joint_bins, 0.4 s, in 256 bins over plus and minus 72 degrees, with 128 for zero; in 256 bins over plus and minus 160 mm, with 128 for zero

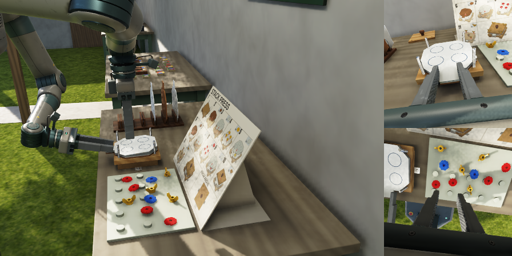R joints 86 35 -113 122 73 -70 91, 468 -144 193, 0 0 -100, 0 -100 0, 40. L joints 17 25 -100 106 -61 -93 102, 399 67 61, 96 -1 -27, -1 -100 0, 39. Torso joints 917. Base. Camera 451 -1146 596, 19 91 -37, 98 -21 -2

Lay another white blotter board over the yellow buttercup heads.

128 128 128 128 128 128 128 79 128 128 128 127 127 128 129 115 128 128 128 128
